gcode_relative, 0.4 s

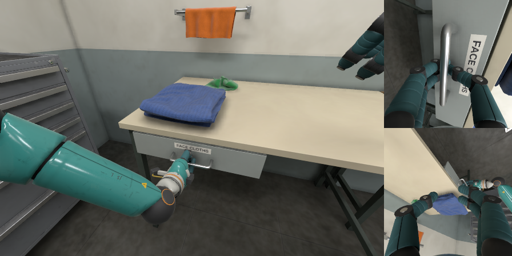R 467 -123 1042, 38 20 -90, -82 52 -23, 39, tips 0 -29 145, 12 28 147, -12 28 147. L 579 152 689, 95 1 -31, 31 2 95, 0, tips 0 3 141, 12 -4 145, -12 -4 145. Base. Head 17 32. Camera 194 26 1066, 81 25 -52, 29 -96 0

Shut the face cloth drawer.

T1 G91 G1 X0.0 Y0.0 Z0.0 A0.0 B0.0 C0.0 S39.2
T2 G91 G1 X0.0 Y0.0 Z0.0 A0.0 B0.0 C0.0 S13.6
T2 M100 (thumb) 0.0 6.8 1.8
T2 M100 (index) 0.0 -4.1 0.6
T2 M100 (middle) 0.0 -4.0 0.6
